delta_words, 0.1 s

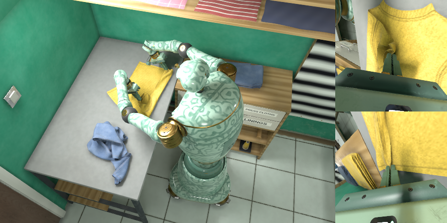R -48 1474 1305, 51 83 -21, -77 55 31, 2. L -223 1466 1041, 46 87 -18, -80 49 33, 2. Base. Camera 1501, -2 84 54, 100 2 0

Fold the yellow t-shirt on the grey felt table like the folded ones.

R left 1 down 2 tipright 1 close 2 L left 1 down 8 away 1 tipright 1 close 2 B500500500
